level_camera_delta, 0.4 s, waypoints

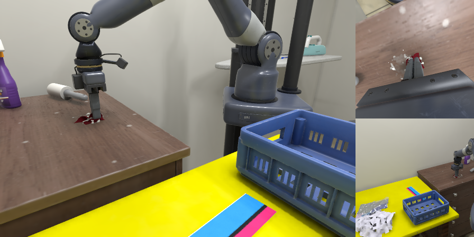R -231 207 586, 0 100 0, 53 0 -85, 2. Camera 1027, 0 35 94, 100 0 0

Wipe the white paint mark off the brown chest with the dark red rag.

R499493500500500500498
